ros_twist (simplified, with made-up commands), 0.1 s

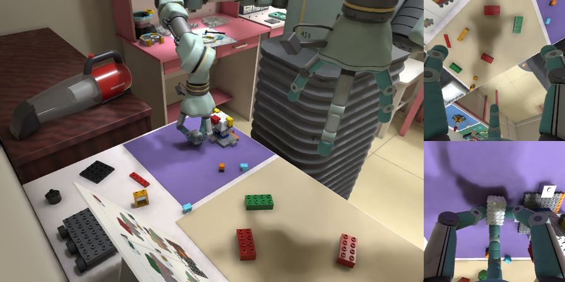R 468 -68 35, 0 0 -100, -90 44 0, 20, tips 0 -20 145, 18 13 146, -12 7 143. L 471 324 321, 0 0 -100, 0 -100 0, 142, tips 0 82 147, 71 -41 147, -71 -41 147. Base. Camera 860 542 577, -47 -64 -61, -82 57 2

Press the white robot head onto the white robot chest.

right_twist: {linear: {x: 0.000, y: 0.000, z: 0.000}, angular: {x: 0.00, y: 0.00, z: 0.00}}
right_gripper: {position: 0.005}
right_thumb: {thumb_x: 0.000, thumb_y: 0.000, thumb_z: 0.000}
right_index: {index_x: 0.000, index_y: 0.000, index_z: 0.000}
right_middle: {middle_x: 0.000, middle_y: 0.000, middle_z: 0.000}
left_twist: {linear: {x: 0.000, y: 0.000, z: 0.000}, angular: {x: 0.00, y: 0.00, z: 0.00}}
left_gripper: {position: 0.142}
left_thumb: {thumb_x: 0.000, thumb_y: 0.000, thumb_z: 0.000}
left_index: {index_x: 0.000, index_y: 0.000, index_z: 0.000}
left_middle: {middle_x: 0.000, middle_y: 0.000, middle_z: 0.000}
cmd_vel: {linear: {x: 0.000, y: 0.000}, angular: {z: 0.00}}
